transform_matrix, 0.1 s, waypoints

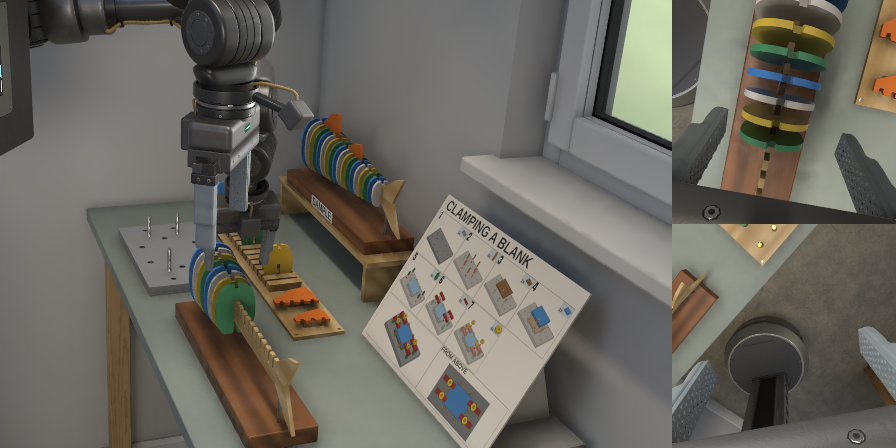R 581 -253 442, 0 0 -100, 0 -100 0, 110. L 471 195 188, -14 22 -97, 84 55 0, 84. Base. Camera 870 -1209 835, -16 92 -37, 98 19 7
right matrix: 1.000 0.000 -0.001 0.581 0.000 -1.000 0.001 -0.253 -0.001 -0.001 -1.000 0.442; gripper: 0.110
left matrix: -0.531 0.835 -0.144 0.471 0.807 0.550 0.217 0.195 0.260 -0.001 -0.966 0.188; gripper: 0.084
base: 0.000 0.000 0.000

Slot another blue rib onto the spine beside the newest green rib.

right matrix: 1.000 0.000 0.000 0.580 0.000 -1.000 0.000 -0.252 0.000 0.000 -1.000 0.443
left matrix: -0.532 0.834 -0.148 0.455 0.801 0.552 0.232 0.244 0.275 0.005 -0.961 0.213
